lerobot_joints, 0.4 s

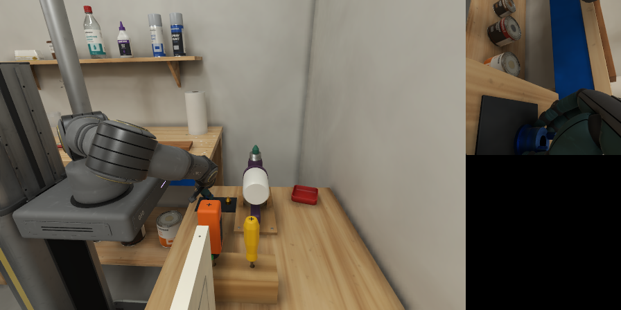R joints 49 80 60 131 -68 23 -84, 300 207 21, 31 27 -91, -65 76 0, 24, tips 12 20 104, 18 57 105, 3 56 105. Torso joints 566. Base. Camera 452 -500 486, -8 92 -38, 100 7 -2
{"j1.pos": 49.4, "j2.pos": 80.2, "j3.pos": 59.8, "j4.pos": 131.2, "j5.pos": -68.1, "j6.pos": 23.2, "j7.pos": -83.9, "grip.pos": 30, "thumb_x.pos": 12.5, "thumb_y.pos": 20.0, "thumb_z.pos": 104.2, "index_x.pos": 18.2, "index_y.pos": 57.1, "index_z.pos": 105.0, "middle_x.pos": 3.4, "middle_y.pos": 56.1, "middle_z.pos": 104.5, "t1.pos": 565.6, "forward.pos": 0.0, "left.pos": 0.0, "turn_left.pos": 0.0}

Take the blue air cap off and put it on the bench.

{"j1.pos": 49.2, "j2.pos": 80.4, "j3.pos": 60.2, "j4.pos": 130.7, "j5.pos": -67.6, "j6.pos": 24.3, "j7.pos": -84.4, "grip.pos": 35, "thumb_x.pos": 12.6, "thumb_y.pos": 17.3, "thumb_z.pos": 104.3, "index_x.pos": 18.0, "index_y.pos": 59.9, "index_z.pos": 105.0, "middle_x.pos": 3.4, "middle_y.pos": 58.7, "middle_z.pos": 104.6, "t1.pos": 565.5, "forward.pos": 0.0, "left.pos": -0.1, "turn_left.pos": 0.0}
